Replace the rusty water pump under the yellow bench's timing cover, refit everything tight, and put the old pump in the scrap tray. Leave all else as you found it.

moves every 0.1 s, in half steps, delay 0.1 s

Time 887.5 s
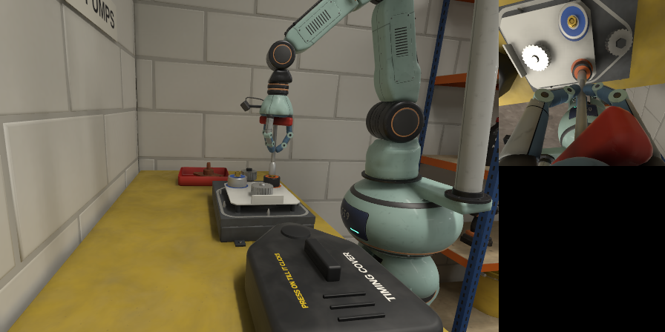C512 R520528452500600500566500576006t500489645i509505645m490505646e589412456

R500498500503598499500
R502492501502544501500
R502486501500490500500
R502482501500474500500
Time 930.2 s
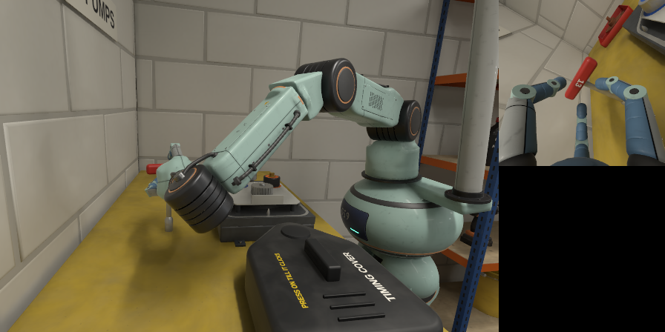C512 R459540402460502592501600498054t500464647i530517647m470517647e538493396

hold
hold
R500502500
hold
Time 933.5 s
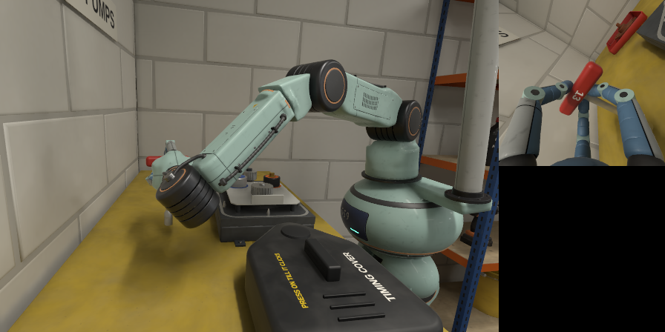C512 R454535412461500592501600500021t500477647i512511644m488510644e534488401

R517488475476500493500
R526482459461502490500
R531480451451502486500
R533482448445502484500t500523488i490482490m508483491
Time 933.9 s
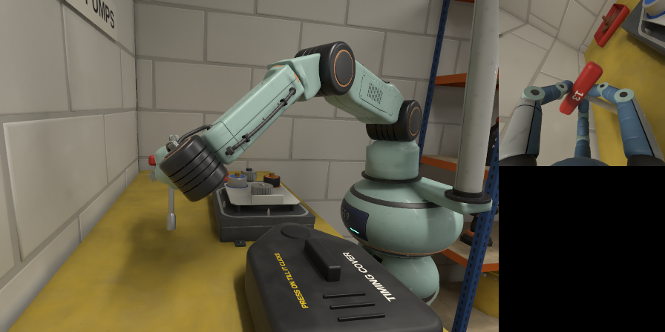C512 R460533403463527589508596474021t500476647i512511644m488510644e539475400

R532488449444504483500
R531496451444504483500t500524488i491481491m507483492
R530502453444506483500
R528512456445506482500
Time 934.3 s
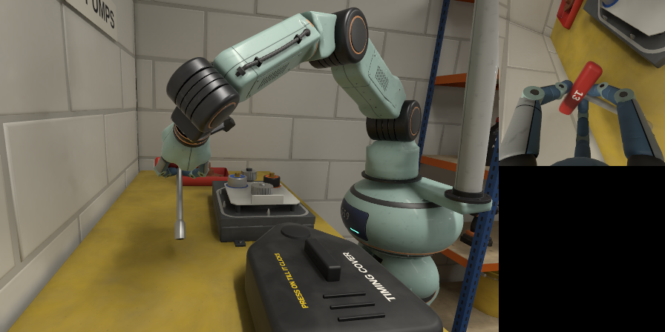C512 R467533392471565570517575437021t500476647i513510644m488510643e544461404

R526522459446506483500i492481491m506483493
R524528461446506483500
R525534464446506480500i493481491m505482493
R525542464446508480500
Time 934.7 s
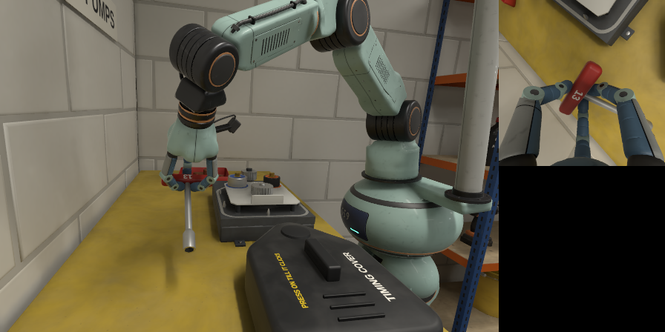C512 R473540382485591539522542412021t500476647i513510644m488510644e545452410

R522548464447508478500
R519562469455506481500t500525487m504482493
R515578479464506485500
R510586490477504491500
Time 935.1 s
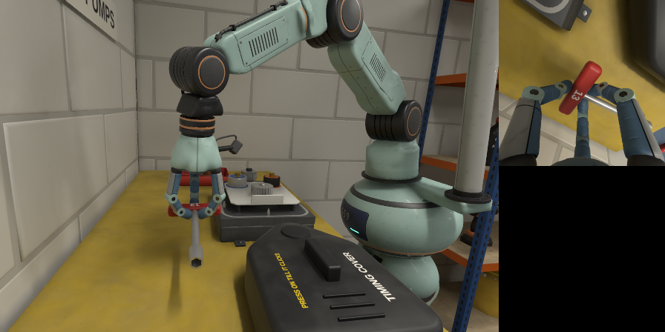C512 R478554374499600507520508402021t500475647i513509644m487509644e542452415

R502588497
R500580500
R499568502
R501546503i494482492m504483494
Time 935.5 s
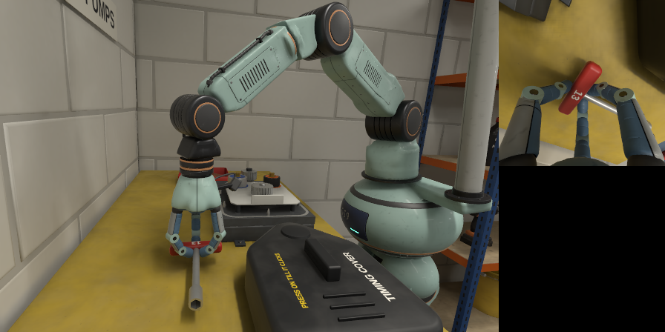C512 R478571373500600503519503402021t500475647i513509644m487509644e537460413

R501528503
R502512501
hold
hold
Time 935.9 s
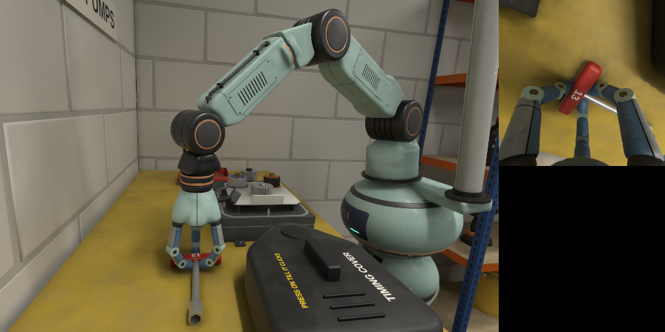C512 R478574374500600503519503402021t500475647i513509644m487509644e537462413

R500502500t500518492i494490495m504491496
R500500500t500504498i499497499m501497499
Rt500498500i501501500m499501500
Rt500496500i503501500m497502500
Rt500494500i508504501m492504501
Rt500490500i515507502m484507502
Ri515506502
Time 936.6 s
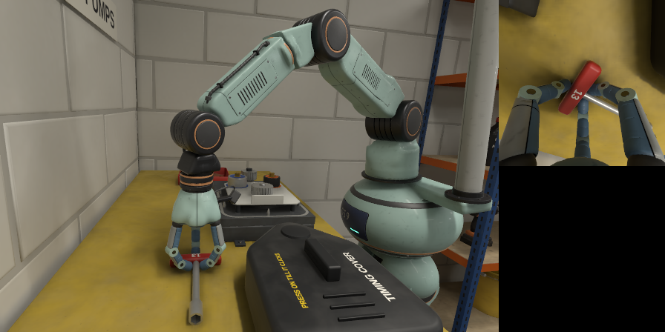C512 R479574374500600503519503402032t500470647i517512644m483512644e536462413

R500498500t500496500i510504502m491504502
Rt500502500i506502501m495502501
Ri502501501
hold
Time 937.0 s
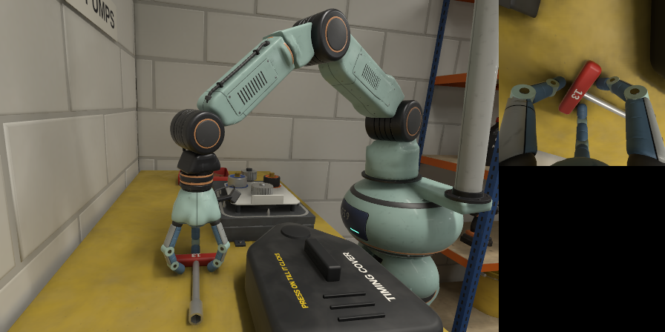C512 R478574374500600503519503402052t500465647i529517646m471517646e537461413

hold
R500486500t500498500i503501501m498501501
R500470500i503501500m498501500
R502462501i502501500
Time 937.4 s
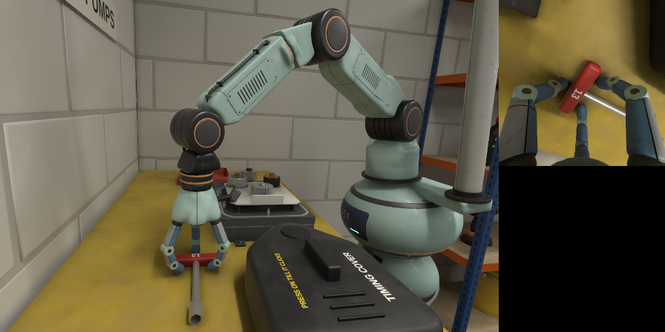C512 R478572374500600503519503402054t500465647i530518647m470517647e537460413

R500460500500502500500
R500448500500512500500
R500434500500524500500
R507410497500544500500
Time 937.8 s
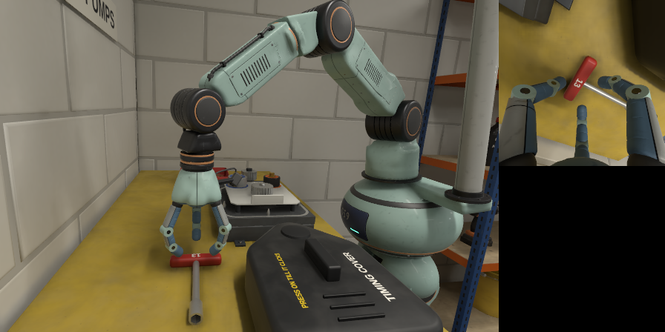C512 R479561374500600503513503401056t500464647i532518647m469518646e540454415

R520394492499564502500
R555412477499572502500
R589444459498574499500
R606466449498572499500
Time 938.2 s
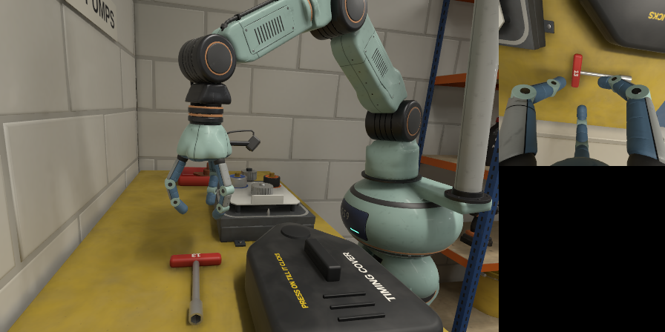C512 R487542370500600502466502406056t500464647i532518647m469518646e550441417

R612476446500568500500
R614482447500566500500
R614484447498568499500
R613488449498568499500
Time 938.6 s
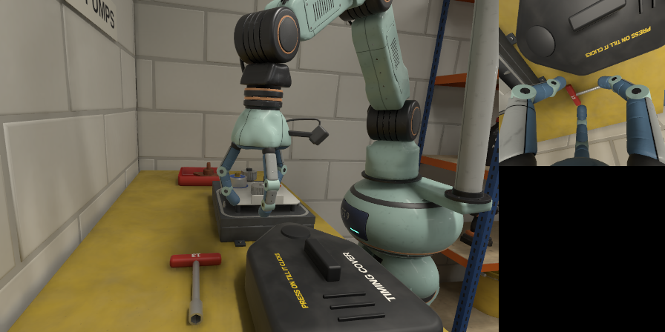C512 R512537358500600502423501436056t500464647i532518647m469518646e563433415

R603496452498568499500
R565520469498556499500
R529540486498542499500
R507530497499522497500
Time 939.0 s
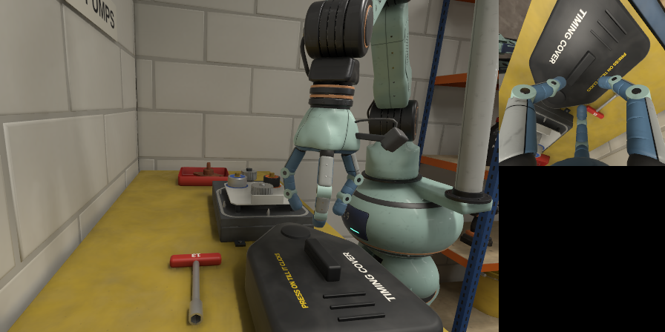C512 R530538350500600501403500476056t500464647i532518647m469518646e569431412

R500510500
hold
hold
R499522502
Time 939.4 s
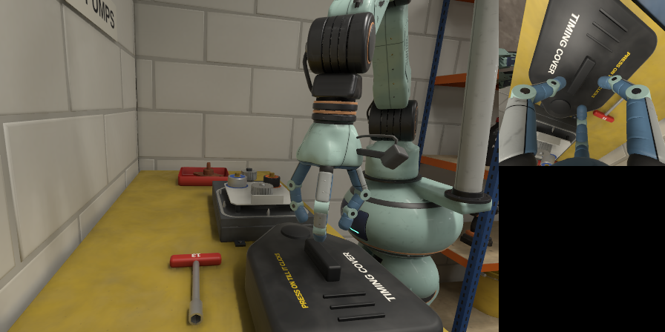C512 R530541350501600501402501482056t500464647i532518647m469518646e568432412

R499542502
R497550501
R497548501499500502500
R500544500
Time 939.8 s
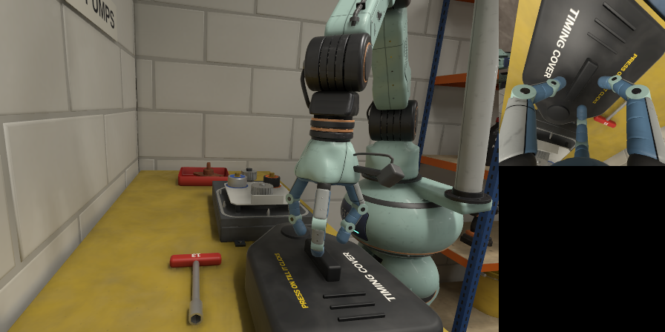C512 R530550350501600501402501482056t500464647i532518647m469518646e566436408

R500536500
R500522500
hold
hold
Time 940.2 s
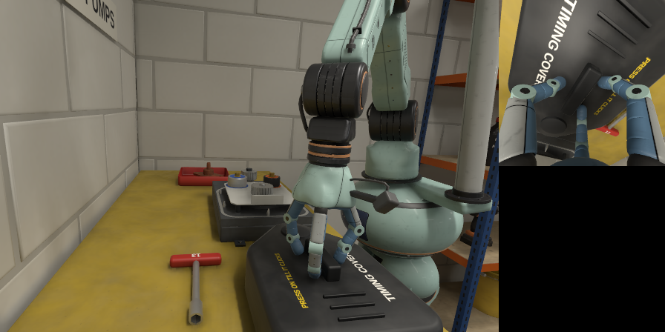C512 R530556350500600500402500482056t500464647i531518646m469518646e565437407

Rt500512500i490494500m510494500
hold
Rt500513500i489494500
Rt500513499i489494499m510494500
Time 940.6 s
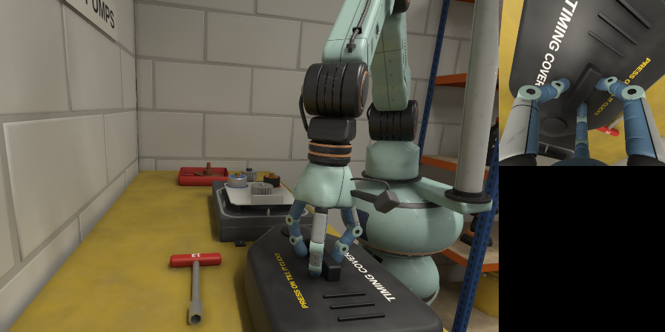C512 R530555350500600500402500482038t500473647i524514647m477513646e565437407

Rt500507497i492495497m508496497
R499506502t500518490i476486485m524486486
Rt500530480i465479471m535479471
Rt500533478i466478470m534478470
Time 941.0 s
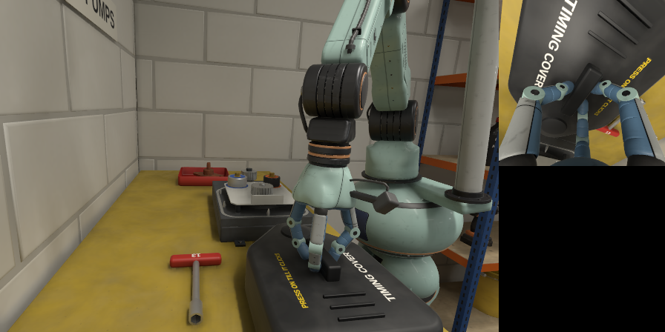C512 R530556350501600500402501482018t500479645i510511642m490511642e565438407

Rt500535478i474477477m526477476
Rt500533479i481476481m521476479
Rm520475479
Ri482475481
Rt500534478m519475479
R501490498
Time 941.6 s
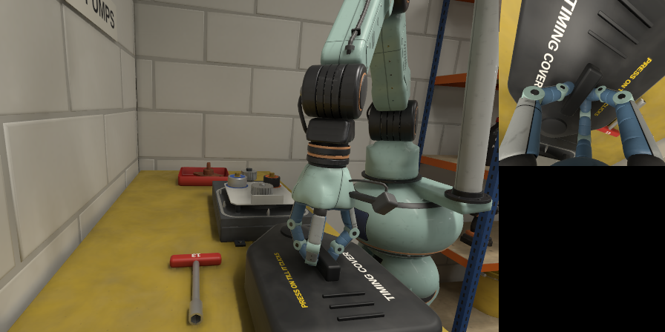C512 R530556350500600500402500482014t500479645i506510640m494510641e565438407

R501470498i484474481m518474479
R500436500
R502406501t500535477i485474482m517474480
R502388501
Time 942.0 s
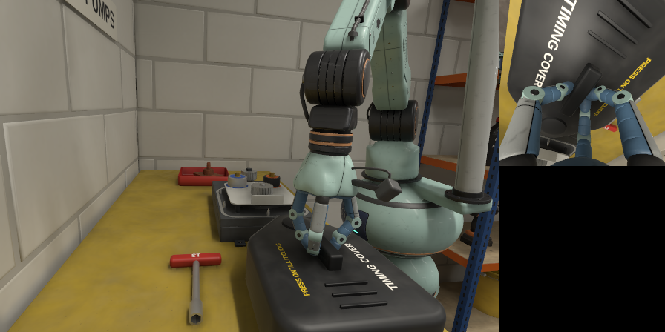C512 R530546350500600500402500482014t500478645i505510641m494510641e568432411

R499382502t500536476i487474482m515474480
R495396521
R488426557t500522486i474488477m526489477
R478456589
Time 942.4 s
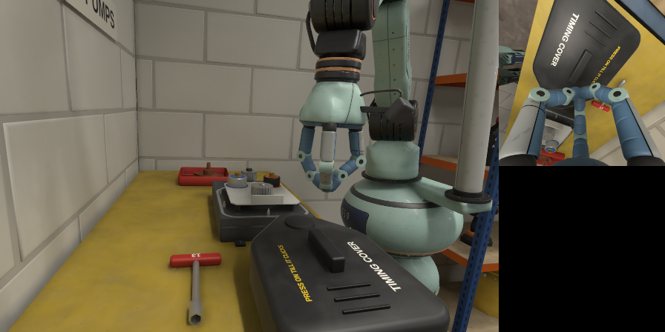C512 R530525352500600500402500482000t500491639i506499638m494499638e572426418

R478484585t500492507i509508508m492509508
R489498544t500496503i500502503m500502503
R497502508t500492505i509506507m492506507
Rt500496502
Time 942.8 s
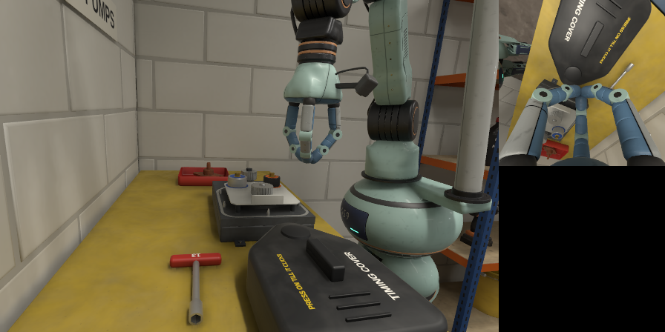C512 R526519367500600500402500482004t500488644i508504643m492504643e575421429

R501502498500500500500t500490502i512507503m489507503
R503508495t500480501i519511501m481511501
R503516488t500480500i517510500m483510500
R506526480500498500500m487508500
